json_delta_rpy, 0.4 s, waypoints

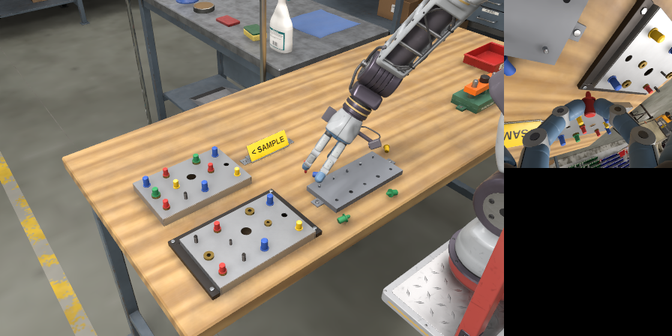R 670 152 92, 15 54 -83, -55 74 38, 126, tips 18 -103 129, 18 105 127, -18 13 148, -18 -11 147. Camera 73 761 757, 64 -46 -62, -59 -80 -2

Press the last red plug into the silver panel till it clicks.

{"arm": {"position": {"x": -11.1, "y": 81.8, "z": -11.3}, "rotation": {"roll": -9.3, "pitch": -11.8, "yaw": 26.7}, "thumb": {"thumb_x": 0.0, "thumb_y": 0.4, "thumb_z": 0.5}, "index": {"index_x": 0.0, "index_y": 1.0, "index_z": -1.2}, "middle": {"middle_x": 0.0, "middle_y": -8.9, "middle_z": -3.2}, "ring": {"ring_x": 0.0, "ring_y": 10.3, "ring_z": -4.0}}}
